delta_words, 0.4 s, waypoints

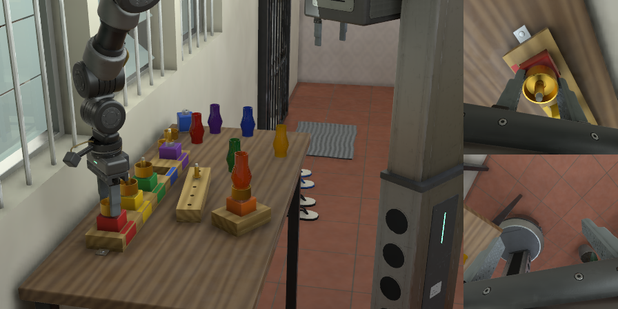R 320 454 2159, 0 100 0, 76 0 65, 110. L -266 627 1288, 0 100 0, -55 0 83, 44. Base. Camera 1511, 0 37 93, 100 1 0

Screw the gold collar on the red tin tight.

R right 0 L right 1 near 1 cw 39 close 9 B500500500
